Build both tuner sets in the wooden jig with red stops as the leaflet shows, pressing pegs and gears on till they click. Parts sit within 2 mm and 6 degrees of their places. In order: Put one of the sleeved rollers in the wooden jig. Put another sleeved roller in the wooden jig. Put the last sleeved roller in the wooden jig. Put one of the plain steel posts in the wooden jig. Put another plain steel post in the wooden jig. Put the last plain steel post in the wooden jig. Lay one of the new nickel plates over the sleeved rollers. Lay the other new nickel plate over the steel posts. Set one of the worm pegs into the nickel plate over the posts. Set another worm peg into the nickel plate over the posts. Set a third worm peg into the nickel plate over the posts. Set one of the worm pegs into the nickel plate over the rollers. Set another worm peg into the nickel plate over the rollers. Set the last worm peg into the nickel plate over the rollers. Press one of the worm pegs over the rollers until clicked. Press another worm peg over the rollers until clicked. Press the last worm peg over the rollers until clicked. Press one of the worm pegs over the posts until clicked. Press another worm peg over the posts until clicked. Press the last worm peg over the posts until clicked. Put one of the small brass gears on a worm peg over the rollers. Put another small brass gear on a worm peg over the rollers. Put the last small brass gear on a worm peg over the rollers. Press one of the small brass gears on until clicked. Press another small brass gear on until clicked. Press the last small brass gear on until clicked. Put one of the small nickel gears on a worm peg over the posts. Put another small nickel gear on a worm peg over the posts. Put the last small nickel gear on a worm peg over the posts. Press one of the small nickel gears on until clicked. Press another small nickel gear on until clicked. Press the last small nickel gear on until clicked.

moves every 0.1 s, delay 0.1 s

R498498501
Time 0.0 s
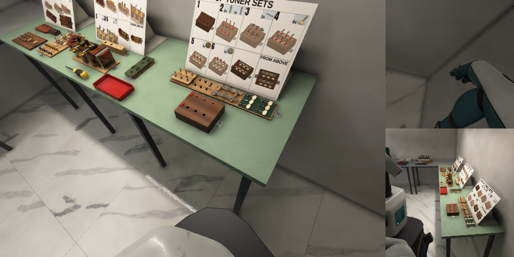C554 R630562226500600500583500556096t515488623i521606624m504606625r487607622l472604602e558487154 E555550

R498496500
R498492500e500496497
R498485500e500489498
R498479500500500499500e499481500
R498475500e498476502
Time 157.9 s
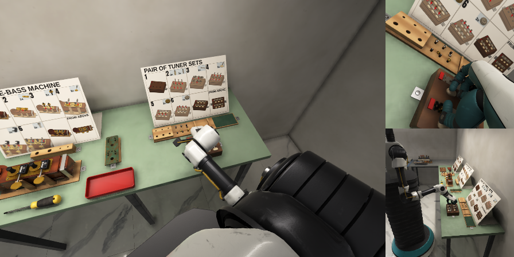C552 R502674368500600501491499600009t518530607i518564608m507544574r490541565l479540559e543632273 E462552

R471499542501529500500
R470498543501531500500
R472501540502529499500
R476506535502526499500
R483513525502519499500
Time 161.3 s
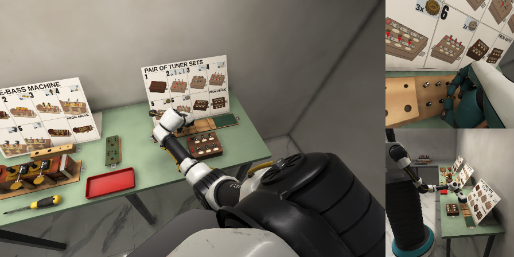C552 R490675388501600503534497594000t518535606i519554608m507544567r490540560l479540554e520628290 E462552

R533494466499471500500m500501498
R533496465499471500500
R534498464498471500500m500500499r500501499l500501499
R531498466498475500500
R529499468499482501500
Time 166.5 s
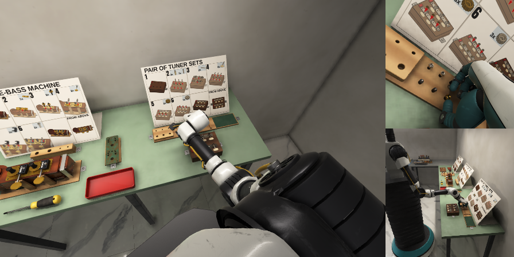C552 R495684393500600503475497597008t518531606i518564607m506543574r490540566l479539560e533628294 E462552

Rt500504500i500496500
hold
Rt500504500i500496500
Ri501496500
Ri501496500
Rt500502500i501495500
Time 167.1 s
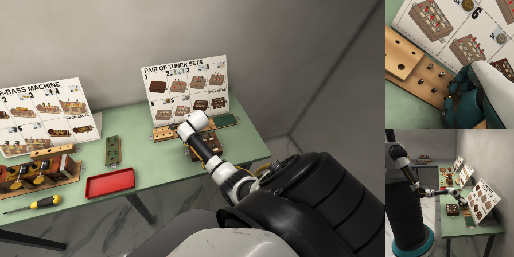C552 R495684393500600503475497597000t518535606i519558608m506543574r490540566l479539560e533628294 E462552

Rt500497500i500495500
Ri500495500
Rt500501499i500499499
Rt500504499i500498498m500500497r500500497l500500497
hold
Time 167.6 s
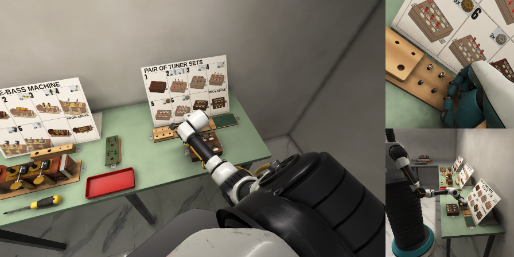C552 R495683393500600503475497597000t518535606i519555608m506543573r490540565l479539559e533628294 E462552

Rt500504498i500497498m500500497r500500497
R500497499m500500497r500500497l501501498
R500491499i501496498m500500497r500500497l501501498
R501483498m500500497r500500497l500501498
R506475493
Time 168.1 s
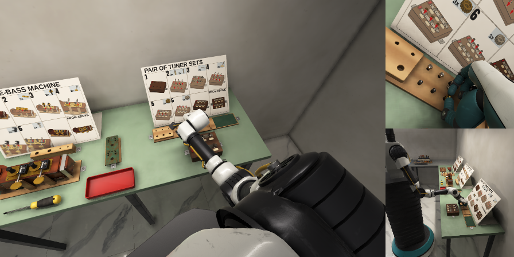C552 R496681392500600503475497597000t517535606i519555608m506543568r490540560l479540555e534628294 E462552

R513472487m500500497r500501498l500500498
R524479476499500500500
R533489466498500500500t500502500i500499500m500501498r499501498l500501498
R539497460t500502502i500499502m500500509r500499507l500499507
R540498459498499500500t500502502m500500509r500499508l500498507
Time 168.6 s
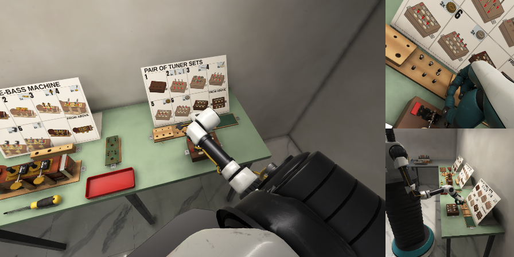C552 R510673378500600502475498597000t518539606i519552608m506543570r490540562l479540556e552628285 E462552

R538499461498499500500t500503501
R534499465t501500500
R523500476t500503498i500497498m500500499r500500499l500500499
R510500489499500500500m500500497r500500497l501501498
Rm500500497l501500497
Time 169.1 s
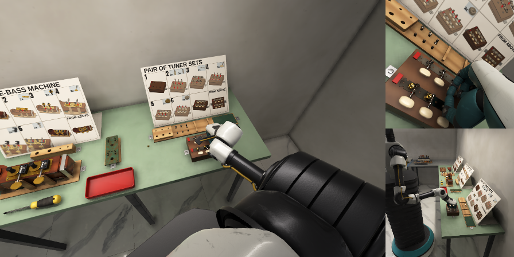C552 R521673366500600501475499597000t517540606i519551608m506544573r490540565l479539558e573621277 E462552

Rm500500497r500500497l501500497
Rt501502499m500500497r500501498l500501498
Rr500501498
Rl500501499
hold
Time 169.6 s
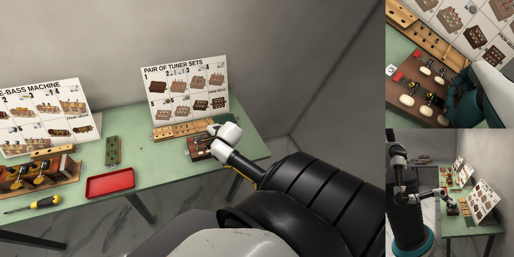C552 R521674366500600500475500597000t518540606i519551608m506544569r490541561l479540555e574620277 E462552

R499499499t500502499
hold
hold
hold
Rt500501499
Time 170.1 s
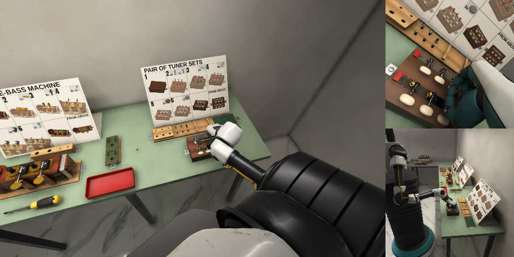C552 R521674366500600500475500597000t517540606i519551608m506544569r490541561l479540555e574621276 E462552

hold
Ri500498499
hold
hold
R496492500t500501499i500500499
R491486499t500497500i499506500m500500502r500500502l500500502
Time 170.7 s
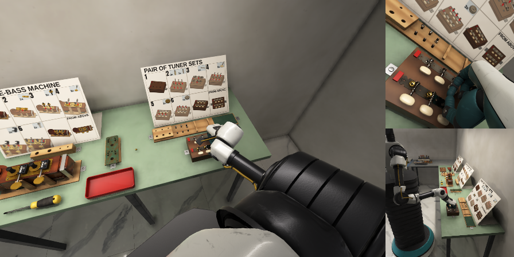C552 R521674366500600500475500597000t517539606i519551608m506544569r490541561l479540555e574620277 E462552

R476487499t500492502i499511500m500500505r500499503
R462494498t500491501i498512500m500500505r500498503
R448498497m500500502r500500502l500500502
R442499496m500500501r500500502
R439499496
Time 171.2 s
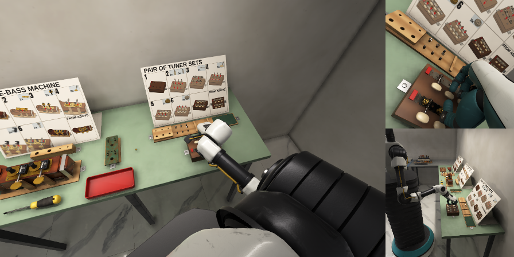C552 R506670366499600500475500597009t517530607i518564607m507544573r491540565l479540558e550631274 E462552

R440499496l500499501
R441499496l500499501
R441500496
R440501496
R440502496
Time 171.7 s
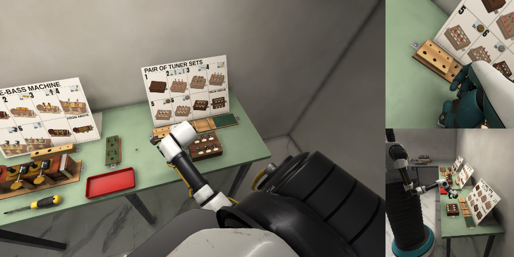C552 R477670364500600500475500597009t517530607i518564607m507543574r491540566l478539559e517633271 E462552

R453502496
R476501497t500501500
hold
R501498499
hold
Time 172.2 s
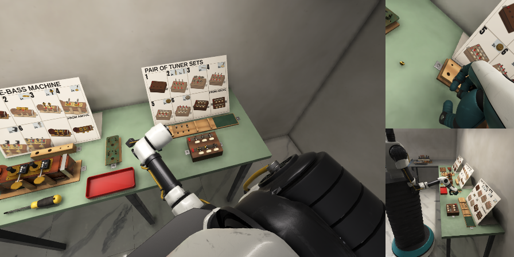C552 R462672364500600500475500597009t517530606i518564607m507543574r491540566l478539559e508630271 E462552

hold
hold
R490500499501490500500
R482501500501480500500
R476501501501473501500
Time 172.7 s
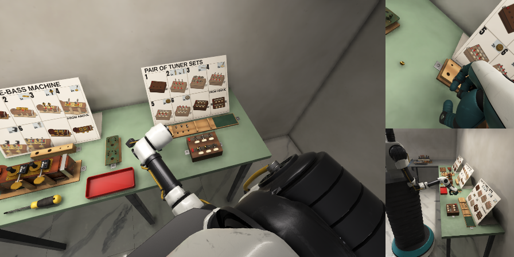C552 R460672364500600500467500594008t517531606i518564607m507543574r491540566l478539559e507630272 E462552

R475501501501471501500
R474502499501470501500
R474502500501470501500
R474502500501470501500
R474501500501470501500
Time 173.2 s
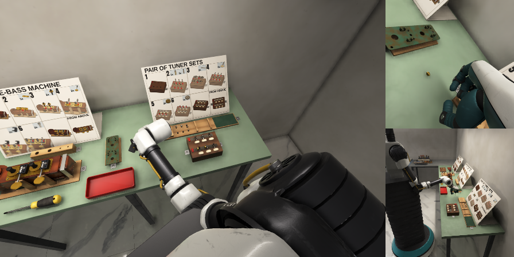C552 R446674364498600502423498564008t517531606i518564607m507543574r491540566l478539559e505628281 E462552

R474501500501471501500
R474502500501474501500
R471507500500483501500
R471513499
R478519498
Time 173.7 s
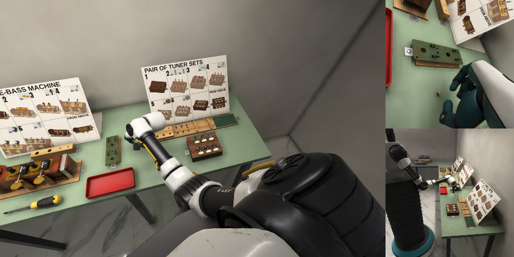C552 R433677365497600501406497533008t517531606i518564607m507543574r491540566l478539559e498622291 E462552

R488522498
R496519499
R499514499
R500506500
R500502501
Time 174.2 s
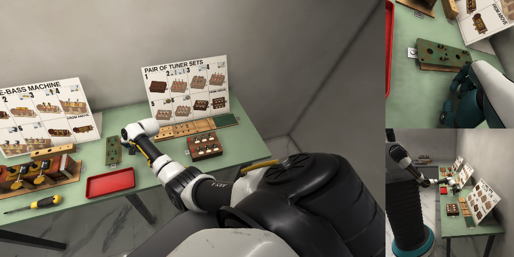C552 R430686365497600501406496534008t517531606i518564607m507543574r491540566l478539559e496619293 E462552

R499499502
R499499503
R498498504
R498497504
R499498502
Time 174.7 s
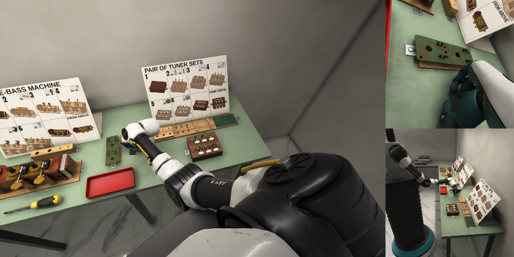C552 R429686367497600501406496534008t517531606i518564607m507543574r491540566l478539559e495618296 E462552

hold
R503498500
R505498501
R507498502
R507498502
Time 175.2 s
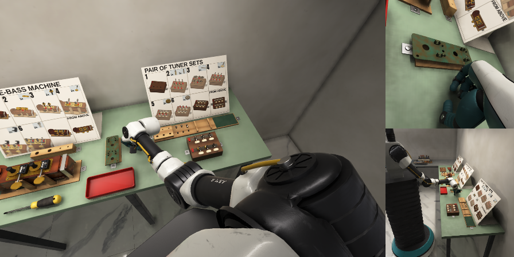C552 R431686368497600501406496534008t517531606i518564607m507543574r491540566l478539559e496618296 E462552

hold
R502499499
hold
Rt500499500
hold
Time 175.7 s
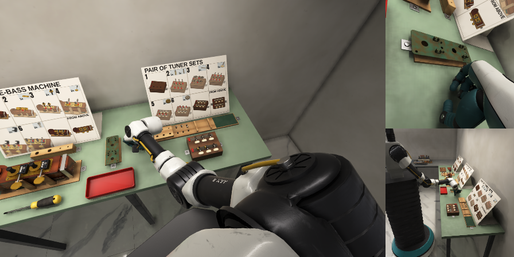C552 R432686368497600501406496534008t517531606i518564607m507543574r491540566l478539559e497619296 E462552

hold
hold
R501499500
hold
Rt501498501
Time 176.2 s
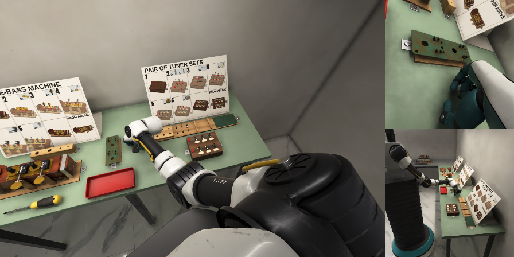C552 R432686369497600501406496534008t517531606i518564607m507543574r491540566l478539559e497618296 E462552

hold
hold
hold
R502494499
R504489499
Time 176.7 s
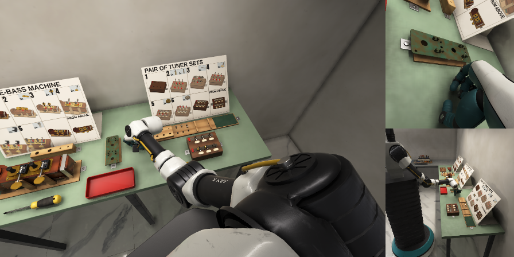C552 R432686369497600501406496534009t518530606i518564607m507543574r491540566l478539559e497619296 E462552

R508489501t499500500
R510494501
R508498501
Rt500501500
hold
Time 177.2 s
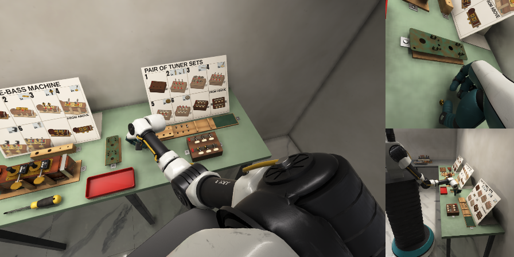C552 R436683369496600501406496534009t517530606i518564607m507543574r491540566l478539559e500620296 E462552

hold
R497500493
R495503488
R495508488
R497510494
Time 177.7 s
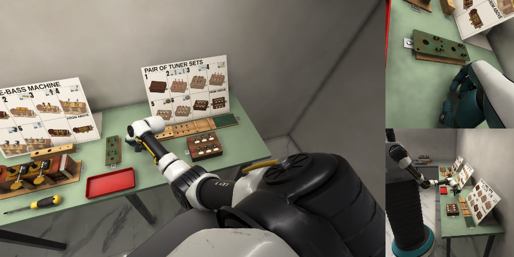C552 R434685367496600501406496534009t517530606i518564607m507543574r491540566l478539559e499621293 E462552

R500508499
R500502502
R499499503
R498498503
R498498503
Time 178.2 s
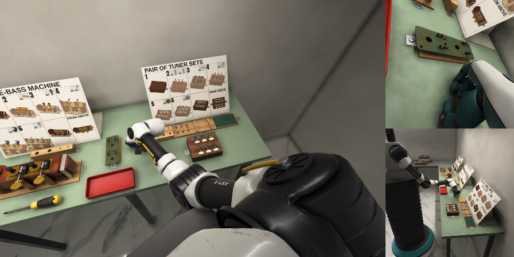C552 R434687368497600501406496534009t517530606i518564607m507543574r491540566l478539559e498620295 E462552

R499498503
R499498502
hold
R500496498
R502493497
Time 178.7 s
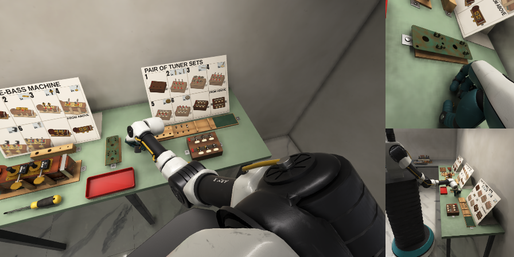C552 R434687369497600501406496534009t517530606i518564607m507543574r491540566l478539559e498619296 E462552

R506493500
R510495504
R509498504
hold
hold
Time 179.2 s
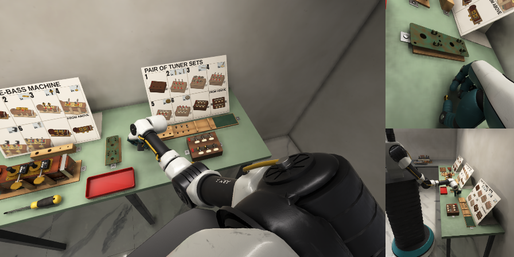C552 R437686370496600501406496534009t517530606i518564607m507543574r491540566l478539559e500620296 E462552

hold
R499498498506495498500
R499499497512491496500
R499500497515489495500
R499500497515488495500
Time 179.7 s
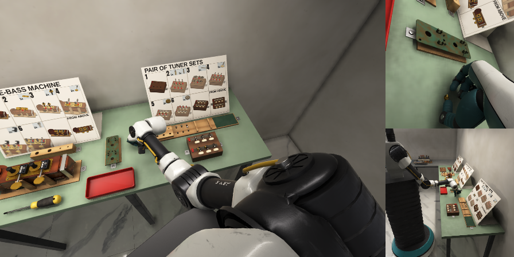C552 R437686370500599513403497524009t517530606i518564607m507543574r491540566l478539559e500621293 E462552

R499500496515488495500
R499500497514489495500
R499499497509493497500
R500499498504497499500
hold
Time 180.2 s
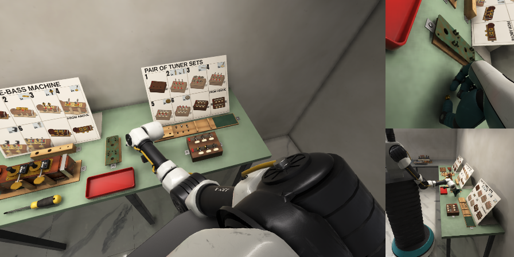C552 R437686370503595531400500510009t517530606i518564607m507543574r491540566l478539559e499623289 E462552

hold
hold
Rt500504500i500496501
hold
Ri500496500
Rt500502500i501495500
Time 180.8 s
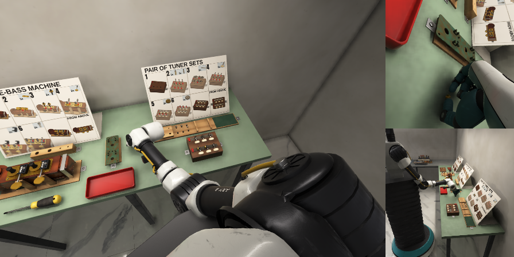C552 R437687370503595531400500510003t518534607i518561608m507543574r491540566l478539559e499623289 E462552

Ri501495500
Rt500502500i501495500
Rt500502500i500495500
Rt500503500i500496500
Rt500500498i500498498
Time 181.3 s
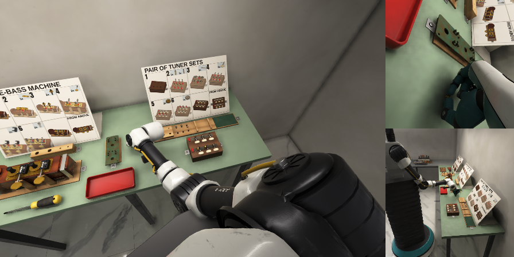C552 R437686370503595531400500510000t517536607i518555609m507543574r491540566l478539559e499623289 E462552

Rt501502497i501496496m500500497r499501498l501500498
R500498499r500500497
R500491499t500504498i501496498m500500497r500500497l501500497
R501483500m500500497r500500497
R505479503499502501500m500500497r500500497l500500498
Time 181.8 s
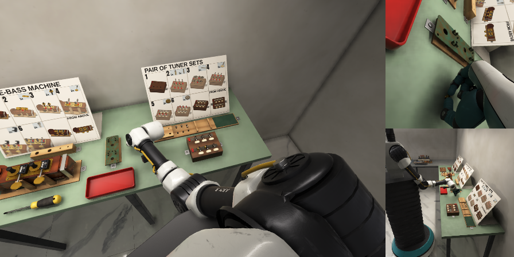C552 R437684370503595531400500510000t518535606i519554608m507544570r490540562l479539556e500623289 E462552

R512480507497505502500m500500497r500500497l500500498
R517487512492513506500
R519493514488520510500m500500497r500501498l500501498
R521498515485525512500
R521498515485526513500
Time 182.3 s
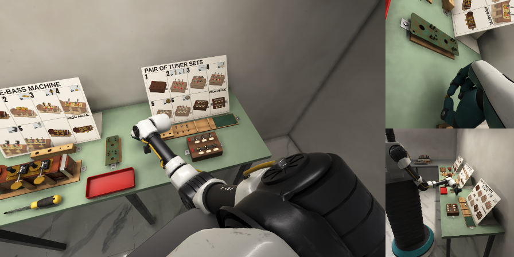C552 R445679376496599514408491538000t518535606i519554608m507544565r491541559l479540553e506625292 E462552

R521498515485526513500m500501499r499501499l500501499
R520498514485526513500
R521499513485526513500
R521499513485526513500
R521499514485526513500
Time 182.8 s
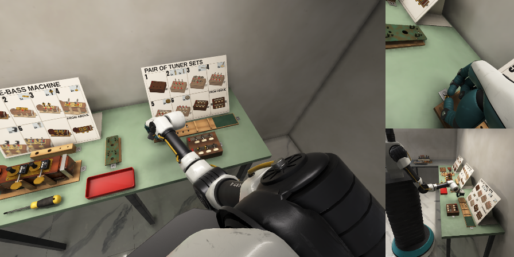C552 R455679382475597495437487576000t518535606i519554608m507545564r490541558l478541552e516626295 E462552

R521499513484526513500
R522499513484526513500
R521499513486525512500
R519500512489519509500
R517502510493512506500
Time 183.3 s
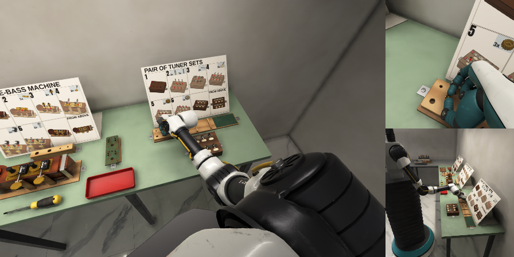C552 R463679388455588488470498595000t518535606i519554608m507545564r490541558l478541552e524626298 E462552

R512505506497506503500
R505507502
R501506499
hold
hold
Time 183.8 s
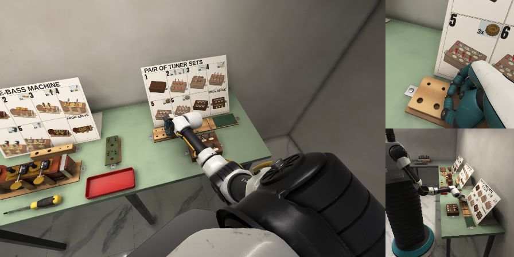C552 R466682390452587488475500597000t518535606i519554608m507545564r490541558l478541552e526625299 E462552

hold
Rt500502499i500498499
Rt499500500i500499500
Rt500498500i500502500
Rt500495500i500505500
Rt500494502i499509500m500499502r500500502l500500502
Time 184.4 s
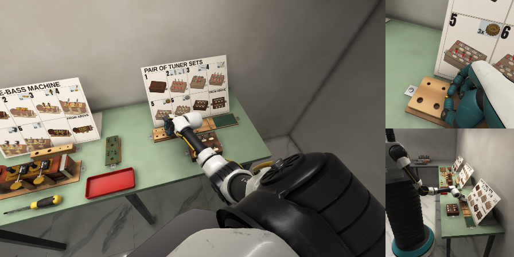C552 R466682390452587488475500597005t517531606i519558608m507545565r490541558l478541552e525625299 E462552

Rt500498500m500499505r500500503
Rm500500506r500500504l501497503
Rm500500506r500500504l501498503
R499498499501500495500m499500505l500500503
R499497499504500486500r500500502l500500503
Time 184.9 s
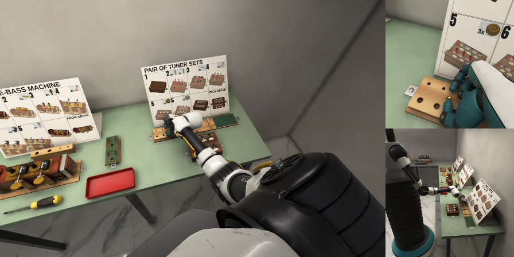C552 R466682390456589488475500597008t517531606i518563608m506544573r490541563l478540557e525625299 E462552

R498495498507500479500r500500502
R498494498509501476500
R498495498509501475500l500500501
R498496498509501475500r500499501
R498497499507500480500
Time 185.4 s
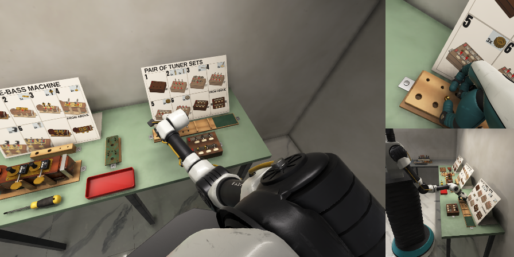C552 R467681390490599500475498597008t517531606i518564608m506544574r490541565l478539559e513625295 E462552

R499497499504500489500l501500500
hold
hold
hold
R499501499
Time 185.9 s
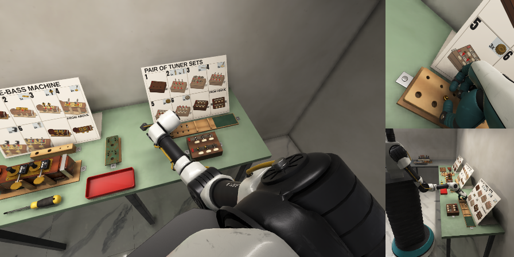C552 R468681390500600503475497597008t517531606i518564608m506544574r490540566l479539559e510625294 E462552

R499504499
hold
hold
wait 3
Rt500505500i500495500
hold
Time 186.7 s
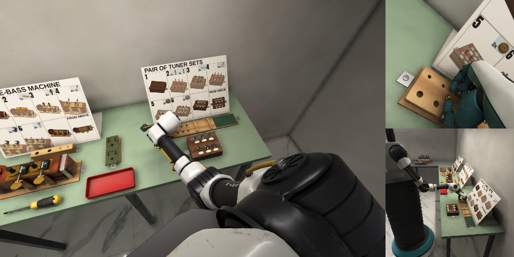C552 R467682390500600503475497597007t517532606i518563608m506544574r490540566l479539559e510624295 E462552

Ri500495500
Ri501495500
Rt500501500i501495500
Rt500496500i501494499
Rt500498500i500499499
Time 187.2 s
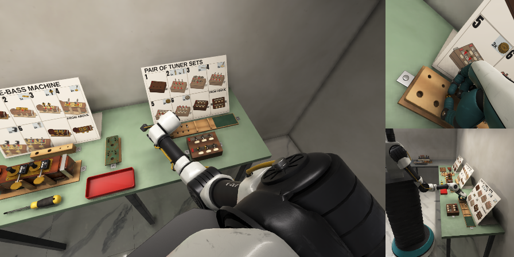C552 R467682391500600503475497597000t517535606i519555609m506543574r490540566l479539559e510624295 E462552

Rt500502498i500498498m500500499r500500499l500500499
Rt500505498i500497498m500500497r500500497l500500497
hold
R500494498t501504499m500500497r500500497l501500497
R500487498m500500497r500500497
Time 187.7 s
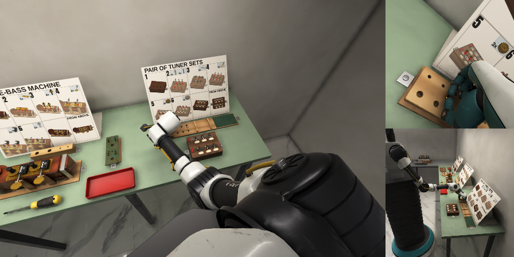C552 R467682390500600503475497597000t517535606i519554608m506544571r490540563l479539557e510625295 E462552

R504480497i501496498m500500497l501501498
R510475494m500500497r500500497l500500498
R524479488
R537486483t500504498m500500497r500501498l500501498
R548495478499500500500
